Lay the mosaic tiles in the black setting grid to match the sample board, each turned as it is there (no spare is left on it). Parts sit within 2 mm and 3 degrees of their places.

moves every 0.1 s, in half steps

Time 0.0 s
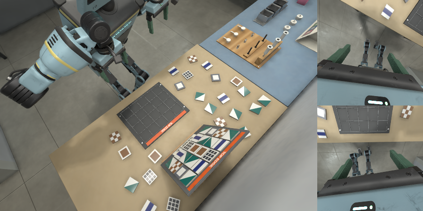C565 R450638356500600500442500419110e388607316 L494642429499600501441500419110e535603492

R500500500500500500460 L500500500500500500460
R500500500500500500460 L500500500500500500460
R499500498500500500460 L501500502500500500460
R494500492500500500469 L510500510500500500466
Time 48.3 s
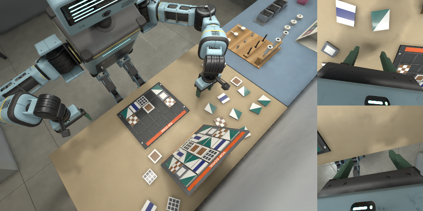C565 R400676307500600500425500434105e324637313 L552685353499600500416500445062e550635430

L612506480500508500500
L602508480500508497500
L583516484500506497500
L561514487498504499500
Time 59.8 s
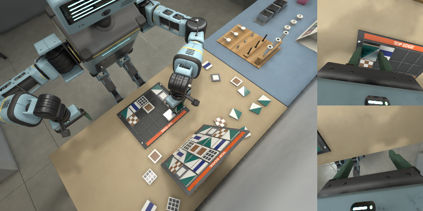C565 R400675307500600500425500434105e324637313 L515687334500600500425500434047e537635408

L500504500
L500512500
L500516500
L498516499
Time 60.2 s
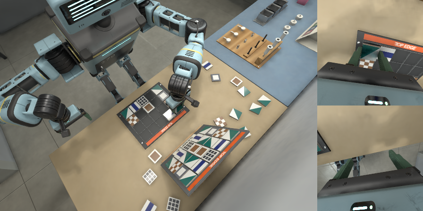C565 R400675307500600500425500434105e324637313 L515689334500600500425500434047e537636408

L498514499
L500510500
hold
L501502498500502500510
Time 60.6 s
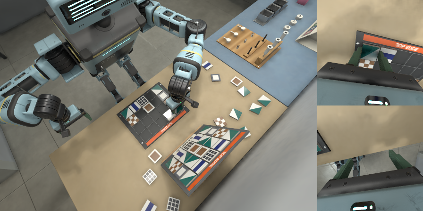C565 R400675307500600500425500434105e324637313 L515691334500600500425500434047e537637408

L500500500500502500509
L500500500500500500500
hold
L500498500
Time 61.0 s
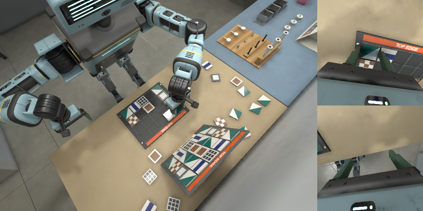C565 R400675307500600500425500434105e324637313 L515691334500600500425500434056e537637407

L500488500
L502478504500498500506
L511476519500490500500e514480521
L523478536500478500500
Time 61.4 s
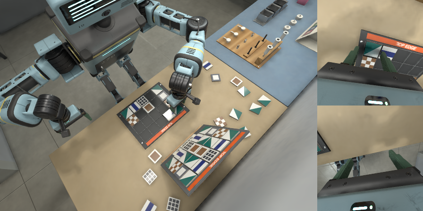C565 R400676307500600500425500434105e324637313 L516687337500600500428500430062e539635409

L539482558500466500500
L552486576500456500500
L560492589500448500500
L562496593499446502500e544498597
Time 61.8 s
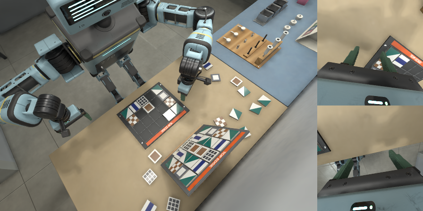C565 R400675307500600500425500434105e324637313 L528684354501600500457500410062e548634425

L563500595499444502500e537496602
L565500596502442501500e528498601
L564500598502444501500e521502600
L565500596500444500500e514504602
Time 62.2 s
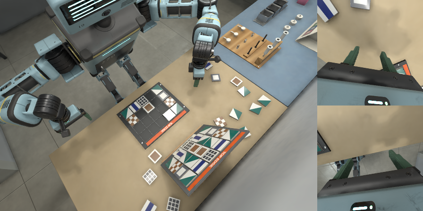C565 R400675307500600500425500434105e324637313 L540684372500600500493500400062e555634448

L564502598500444500500e507506602
L563502595500446500500e500504601
L560508592502446501500
L556512584502450501500
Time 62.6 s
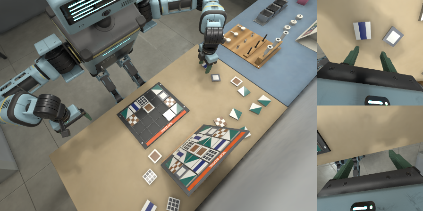C565 R400675307500600500425500434105e324637313 L555685395500600500540500408062e555635470

L546514568500460500500
L535514553500470500500
L521510532500482500500
L511508516501490498500
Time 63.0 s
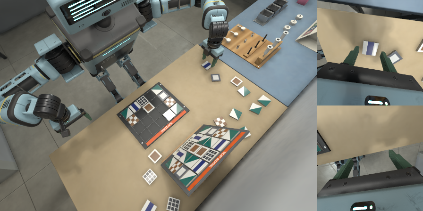C565 R400675307500600500425500434105e324637313 L562688405500600499557500418062e553637482

L504504505
hold
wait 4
L501508498500498500500
L501516498500496500500
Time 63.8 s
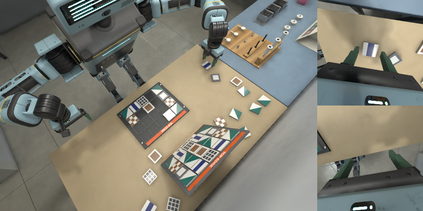C565 R400675307500600500425500434105e324637313 L562689406501600500558500419062e553638482

L500522500500496500500
L498522499500496500500
L500516500
L500512500
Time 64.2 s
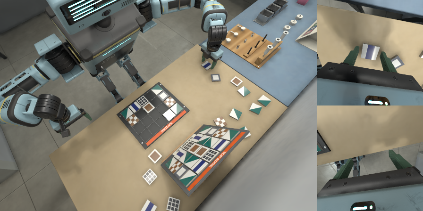C565 R400675307500600500425500434105e324637313 L562693405500600500560500420062e553639482

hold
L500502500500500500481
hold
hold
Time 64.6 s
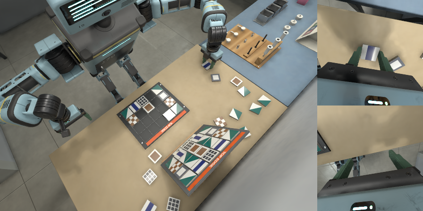C565 R400675307500600500425500434105e324637313 L562694406500600500560500420048e553639482

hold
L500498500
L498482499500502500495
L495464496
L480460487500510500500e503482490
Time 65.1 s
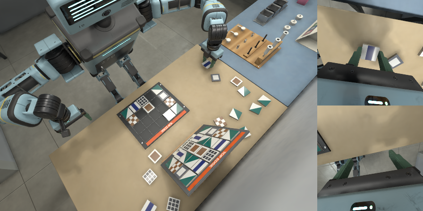C565 R400675307500600500425500434105e324637313 L562690405500600500560500420047e553638482

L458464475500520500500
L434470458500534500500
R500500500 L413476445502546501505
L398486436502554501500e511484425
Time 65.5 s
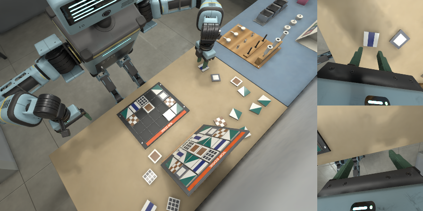C565 R400675307500600500425500434105e324637313 L551684399500600500543500410043e555635473

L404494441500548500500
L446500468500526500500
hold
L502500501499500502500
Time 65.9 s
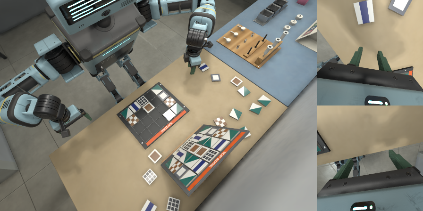C565 R400676307500600500425500434105e324637313 L535683389501600500517500401043e556633463

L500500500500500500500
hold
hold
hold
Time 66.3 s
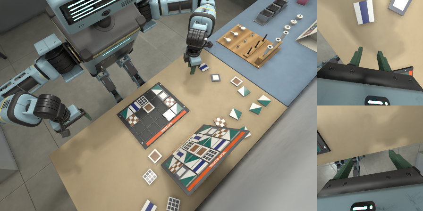C565 R400675307500600500425500434105e324637313 L535683389501600501517500401043e556633463

L502496501
L505494504500498500519
L520494513500490500500
L537498524500482500500
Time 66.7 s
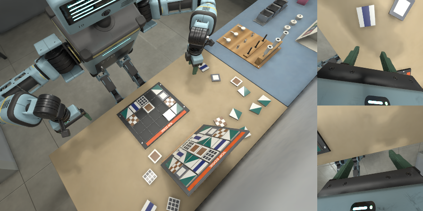C565 R400676307500600500425500434105e324637313 L538682391501600501522500402062e556633464

L563508539499470502500
L579518551499462502500
L572524548499464502500
L556526536500472500500
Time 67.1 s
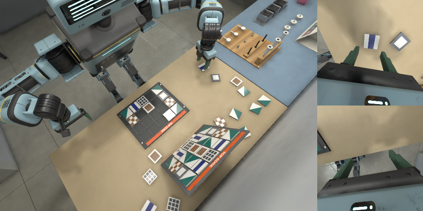C565 R400675307500600500425500434105e324637313 L553686401499600500546500411062e554636476

L537520521501482498500
L519514512500490500500
L506508505
hold
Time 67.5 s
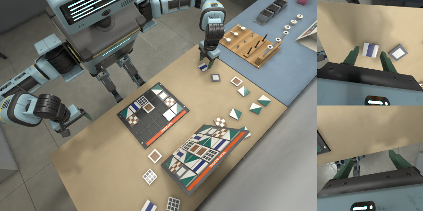C565 R400675307500600500425500434105e324637313 L557688403499600500552500414062e554638480

hold
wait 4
L500506497
L499514494e501498496
L500520497501498498500e501498496
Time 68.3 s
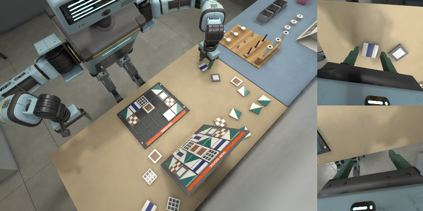C565 R400675307500600500425500434105e324636313 L557690402500600500551500414062e554638479

L500522497
L498518499
L500512500
L500508500
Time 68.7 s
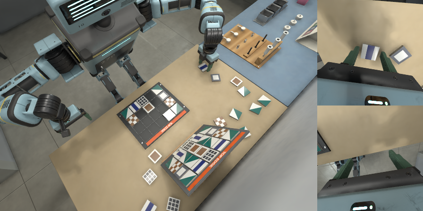C565 R400675307500600500425500434105e324636313 L557694402500600500552500415062e554639479

L500504500500500500481
hold
hold
hold
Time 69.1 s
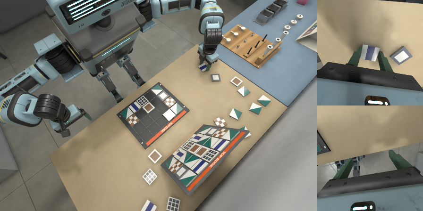C565 R400675307500600500425500434105e324636313 L557694402500600500552500415047e554639479

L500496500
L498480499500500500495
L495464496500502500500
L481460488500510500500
